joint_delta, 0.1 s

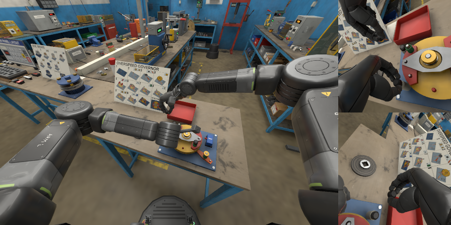R joints 105 22 -116 89 98 -34 11, 515 10 144, 0 0 -100, 57 82 0, 13, tips 15 33 124, 24 61 125, 6 61 125, -10 42 56, -22 42 51. L joints 79 17 -95 120 42 -103 112, 375 6 89, 0 -1 -100, -98 -20 0, 13, tips 15 -31 124, 24 -59 125, 6 -60 125, -10 -42 56, -22 -41 51. Torso joints 381. Base. Head 0 45. Camera 75 0 576, 70 0 -71, 0 -100 0

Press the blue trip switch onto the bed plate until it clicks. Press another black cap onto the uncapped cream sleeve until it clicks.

R500500500500500500500487t501514496i498492498m500494497r500500500l501500500 L500501500501500501499487t501487496i499507498m500507497r500500500l500500500 B500500500
